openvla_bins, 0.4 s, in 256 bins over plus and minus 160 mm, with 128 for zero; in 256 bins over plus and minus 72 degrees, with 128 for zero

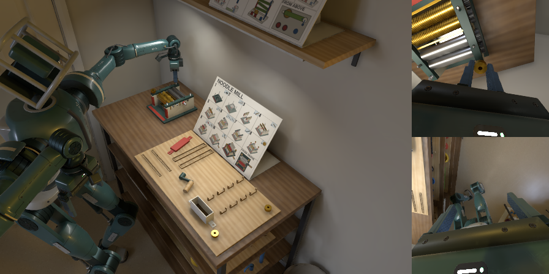R -344 173 933, 0 75 66, -40 60 -69, 110. L -166 -323 1781, 0 75 66, -7 -66 75, 26. Base. Camera 1854, 0 -76 -65

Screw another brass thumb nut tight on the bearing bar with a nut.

128 128 128 128 128 128 255 128 130 131 127 128 128 0 128 128 128
